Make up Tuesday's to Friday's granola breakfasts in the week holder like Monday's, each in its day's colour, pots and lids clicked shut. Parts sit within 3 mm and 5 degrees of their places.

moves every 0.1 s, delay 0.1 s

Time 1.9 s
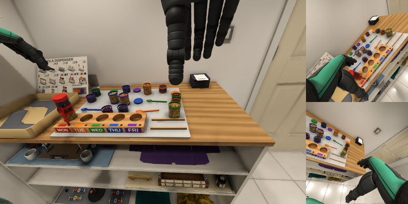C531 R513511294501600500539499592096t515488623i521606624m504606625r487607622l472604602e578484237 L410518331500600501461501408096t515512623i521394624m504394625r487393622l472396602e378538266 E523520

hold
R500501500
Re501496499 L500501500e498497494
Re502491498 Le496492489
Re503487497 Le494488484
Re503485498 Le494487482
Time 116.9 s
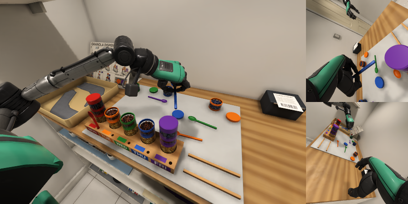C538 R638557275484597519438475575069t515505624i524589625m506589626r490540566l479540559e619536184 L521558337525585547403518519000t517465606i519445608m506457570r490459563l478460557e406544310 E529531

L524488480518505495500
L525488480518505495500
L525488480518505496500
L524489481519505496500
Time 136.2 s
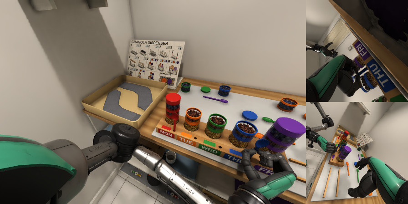C538 R638557275484597519438475575069t515505624i524589625m506589626r490540566l479540559e619536184 L573586298522486597402502522000t518466606i519447608m507457573r490460566l479461559e471583306 E529531

Lt500498499m500500497r500500497
hold
hold
L499500499500502500500l500499499
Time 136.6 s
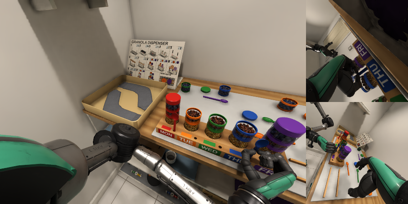C538 R638557275484597519438475575069t515505624i524589625m506589626r490540566l479540559e619536184 L573586298522486597402502522000t518466606i519447609m507457571r490460563l479461558e471583306 E529531

L499500499500505500500
L499500500500507500500
L499500500500508500500
L499500500500509500500
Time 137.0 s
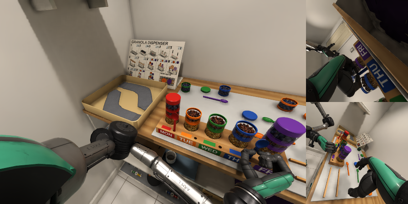C538 R638557275484597519438475575069t515505624i524589625m506589626r490540566l479540559e619536184 L573586298528486595404502529000t517466606i519447609m507457570r490460563l479460557e469582307 E529531

L499500499500509500500
L500500500500508500500e491490509
L500500500500508500500
L499500500500507500500t500499500i501503498
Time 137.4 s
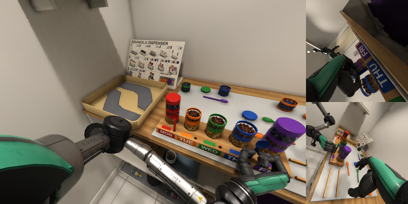C538 R638557275484597519438475575069t515505624i524589625m506589626r490540566l479540559e619536184 L573586297541486590409502542000t517465606i519447609m507457570r490460563l479460557e463578312 E529531

L499500499500505500500
L499500499500503500500
L500500500
hold
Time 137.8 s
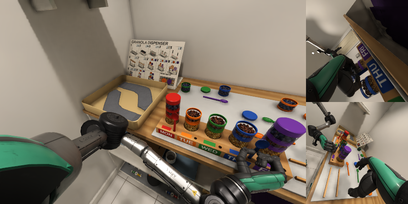C538 R638557275484597519438475575069t515505624i524589625m506589626r490540566l479540559e619536184 L573587297546486588411502546000t517466607i519447608m507457570r490460563l479460557e461576313 E529531

hold
Li500501499
Lt500499500i500501500
Lt500501500i500499500
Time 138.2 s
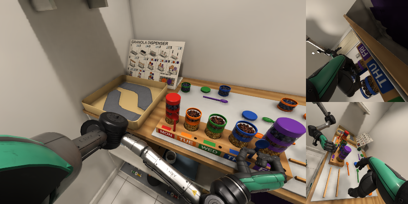C538 R638557275484597519438475575069t515505624i524589625m506589626r490540566l479540559e619536184 L573587297546486588411502546000t517466607i519447608m507457570r490460563l479460557e461576313 E529531

Lt500502500i500498500
Lt500503500i500497500
Lt500506500i499490500m500500502r500500501l500500501
Lt500510501i498486500m500500503r500500502l500500502
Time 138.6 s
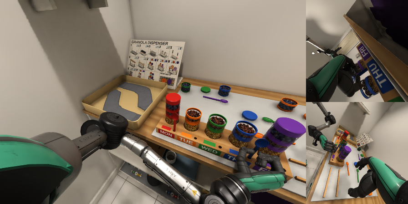C538 R638557275484597519438475575069t515505624i524589625m506589626r490540566l479540559e619536184 L573587297546486588411502546005t517470607i519443608m507457571r490460563l479460557e461576313 E529531

Lt500507500
Lt500502499r500500502
Lm499500501l500501501
hold
